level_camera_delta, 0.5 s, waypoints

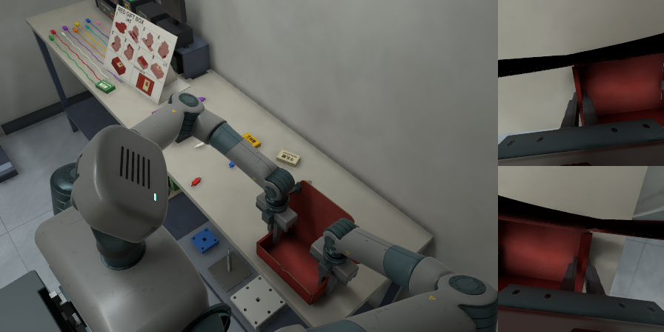R 231 1124 589, -1 100 1, 66 2 -75, 18. L 88 1123 751, 0 100 0, 66 0 -75, 9. Base. Camera 1988, 1 73 69, 100 -1 0

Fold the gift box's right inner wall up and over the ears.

R502501499498500498488 L499503501500500500496 B500500500
